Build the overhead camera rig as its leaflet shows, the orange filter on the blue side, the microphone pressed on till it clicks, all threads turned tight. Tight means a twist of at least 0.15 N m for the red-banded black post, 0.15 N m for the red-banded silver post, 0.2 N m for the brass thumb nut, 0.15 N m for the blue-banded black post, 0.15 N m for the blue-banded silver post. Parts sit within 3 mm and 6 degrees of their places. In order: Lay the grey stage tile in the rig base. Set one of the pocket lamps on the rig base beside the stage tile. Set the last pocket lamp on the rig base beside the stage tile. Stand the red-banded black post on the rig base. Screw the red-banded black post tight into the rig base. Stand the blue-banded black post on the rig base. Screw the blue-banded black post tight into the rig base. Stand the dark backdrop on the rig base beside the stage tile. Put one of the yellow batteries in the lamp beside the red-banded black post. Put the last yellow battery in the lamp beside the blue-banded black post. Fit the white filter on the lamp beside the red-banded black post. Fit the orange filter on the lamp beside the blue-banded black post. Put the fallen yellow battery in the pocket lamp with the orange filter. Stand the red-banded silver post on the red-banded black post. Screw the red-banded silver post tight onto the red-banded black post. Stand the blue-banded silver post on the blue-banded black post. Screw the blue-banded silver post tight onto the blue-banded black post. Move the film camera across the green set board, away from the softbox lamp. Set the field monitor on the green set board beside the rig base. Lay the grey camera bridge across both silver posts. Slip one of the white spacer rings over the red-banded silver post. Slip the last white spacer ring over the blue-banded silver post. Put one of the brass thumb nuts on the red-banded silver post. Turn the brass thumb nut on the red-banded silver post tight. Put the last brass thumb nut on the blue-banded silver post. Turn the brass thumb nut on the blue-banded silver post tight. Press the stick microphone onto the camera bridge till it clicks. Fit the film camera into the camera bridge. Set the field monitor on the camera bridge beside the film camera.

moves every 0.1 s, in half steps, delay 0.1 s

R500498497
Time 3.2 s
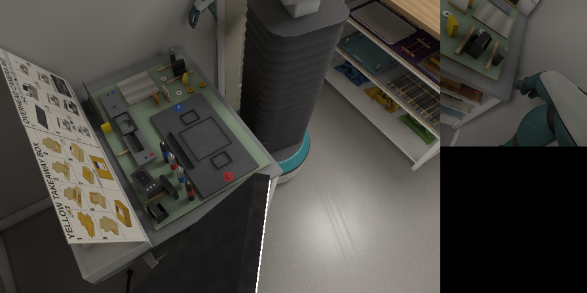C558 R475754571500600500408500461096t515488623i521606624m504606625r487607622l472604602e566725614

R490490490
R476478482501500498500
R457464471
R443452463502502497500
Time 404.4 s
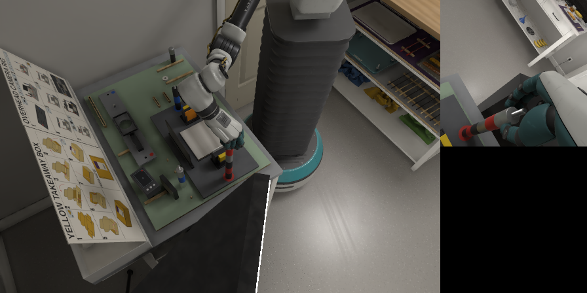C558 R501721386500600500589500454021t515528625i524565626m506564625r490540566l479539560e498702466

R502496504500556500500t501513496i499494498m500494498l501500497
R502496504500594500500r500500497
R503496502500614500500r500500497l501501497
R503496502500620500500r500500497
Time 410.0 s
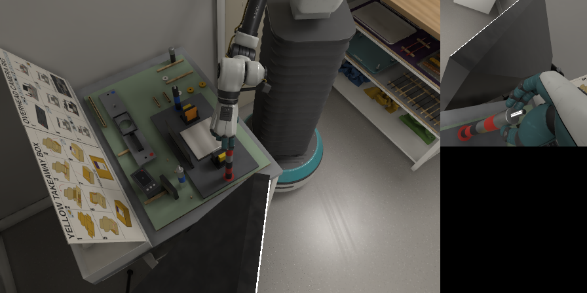C558 R501721386499600500495500400026t514526625i524567625m506567625r490543556l478542551e513719474

R503496502501382498500m500501500r500500503l500498504
R502496504500378497500i500501501r500499503l500499503
R503494502500382497500t501506500i500497501m500496501r500498509l501498507
R503494502500408497500i500496500m500496501
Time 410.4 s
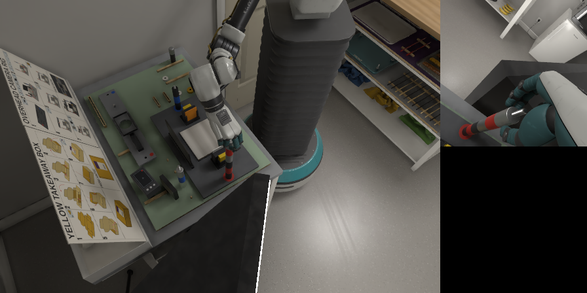C558 R501721386499600500569501427027t514525624i524567626m506567625r490542559l478540554e497709473

R506496502500442497500t501502500i500498500m500499500
R503498502500486497500t500505499i500497499m500499499r500500501
R502496504500524500500t500510497i499495498m500497498r500500497l500501498
R502498504502568501500t501514496i499494498m500495498l501500497
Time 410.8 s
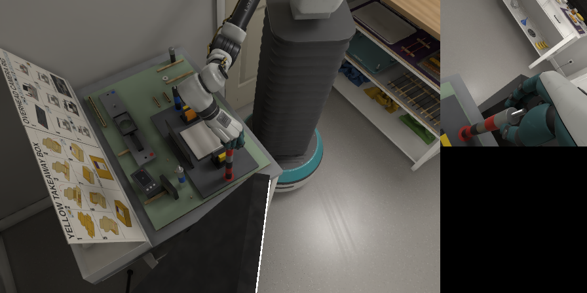C558 R501721386500600500587500451020t515528625i524564625m506564625r490540566l479539559e498702465

R503496502500600500500r500500497l501500497
R503496502500618500500i499494499r500500497l501501498
R503496502500620500500l500500498
R503496500500618500500i499493498m499495498r500500497l500500498
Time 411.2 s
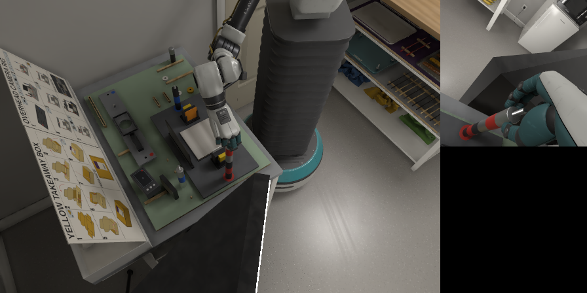C558 R501721386500600500538500407018t514530624i524564625m507564625r490540562l479540556e498712475

R503496500500614500500l500500498
R503496500502612501500t503512497r500500497l500501498
R502496501502614501500
R502496501502616501500
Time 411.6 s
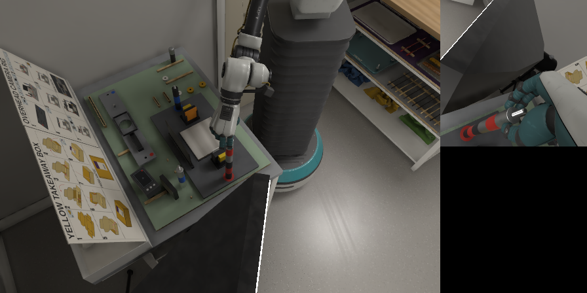C558 R501721386501600500461500408018t514530624i524563625m506563624r491540558l479540553e516720473

R503496500502618501500r499501499l500501498
R503496500503610502500
R502496501503596502500t503512497i499495499m500497499
R502496501502542501500t501505499i500498500m500499500l500500501
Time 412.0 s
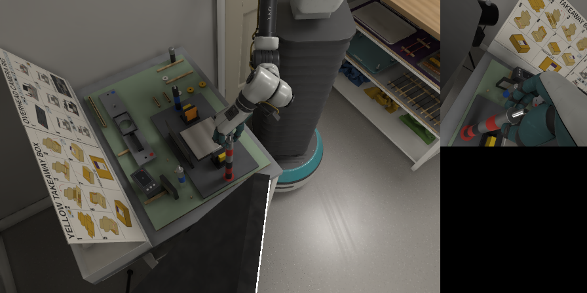C558 R501722386501600499408500462018t514530624i524563625m506563624r490541557l478541551e534715465

R502496501502476501500t500499500i500501500m500501500r501499501
R500496503502422501500t500497500i500503500m500502500
R500496503502394501500t500497500i500504500m500503500
R503496502500384500500i500503500
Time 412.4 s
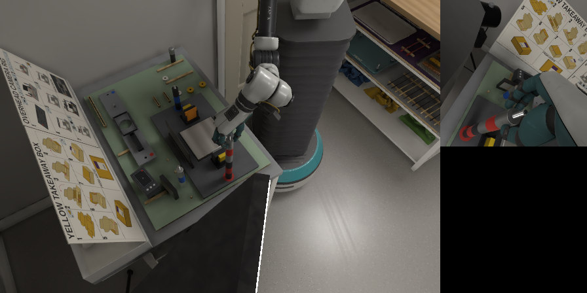C558 R501721386500600500417500444023t514527625i524565625m506564624r491540558l478541552e534716465

R503496502500382500500m500501500
R503496502500384500500
R503496502500384500500i500501500m500501500r500500502l501498502
R503498502501386498500t501500500r499500504l500499503
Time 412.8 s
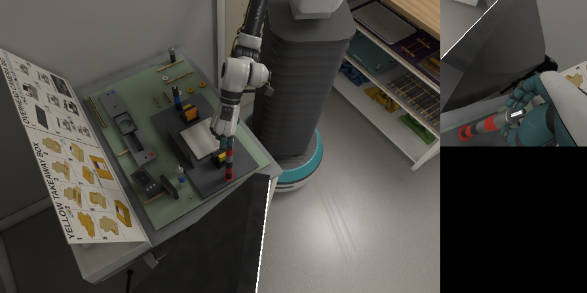C558 R501721386499600500483500402026t514526624i524567625m506566624r491540558l478541552e516719473

R503498502501382498500m501502501r499499504l500500503
R503496502500380497500r500500502l500500503
R503494502500378497500r500500502l500500503
R503494502500392497500t500505500i500495500m500495500r500501504l501499504
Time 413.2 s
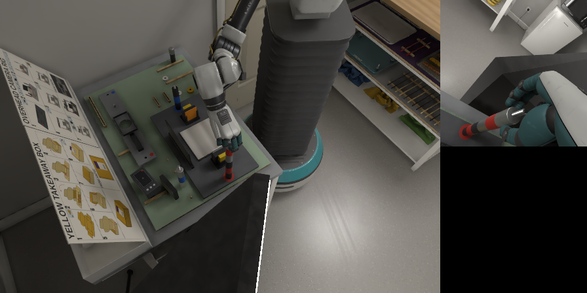C558 R501722386499600500559501419027t515526624i524568625m506568625r490540562l478540556e498711474

R503494502500420497500
R503494502500452497500t500501500i499500500m500499500
Rt500505498i500500499m500499499r500500499l500500499
Rt501510497i499497499m500497498r500500497l500500497
